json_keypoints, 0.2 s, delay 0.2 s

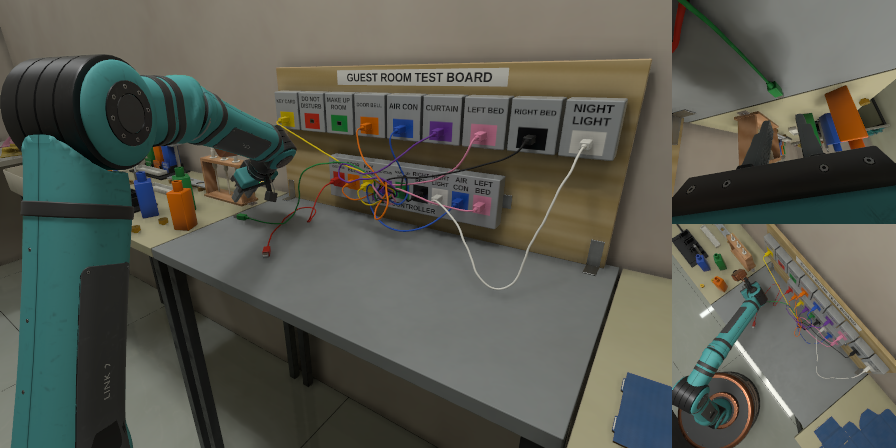R 549 680 82, -21 70 -68, -96 -28 0, 33. Camera 208 -393 446, 47 79 -39, 85 -53 -5
{"arm": {"points": [574.1, 595.5, 163.6, 574.7, 687.3, 81.9, 524.1, 672.6, 82.1]}}

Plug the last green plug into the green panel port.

{"arm": {"points": [580.9, 597.9, 153.6, 582.0, 689.6, 71.8, 531.3, 675.1, 71.9]}}
